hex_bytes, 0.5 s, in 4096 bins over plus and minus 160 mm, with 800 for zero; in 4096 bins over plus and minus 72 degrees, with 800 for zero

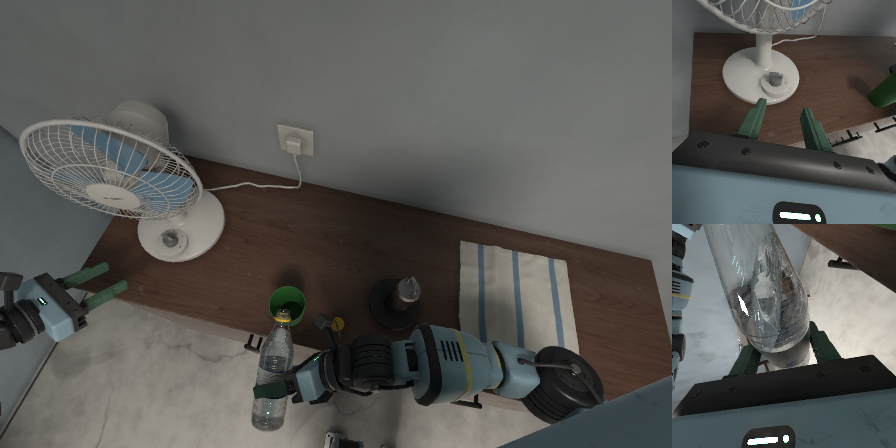R -84 671 -6, -85 50 -16, 42 83 37, 60. L -410 627 180, 51 51 69, 80 2 -60, 48. Camera 745, 5 89 44, 100 -6 0

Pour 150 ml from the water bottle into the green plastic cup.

7EB78F7ED8437C78808A98008008008008008008F4
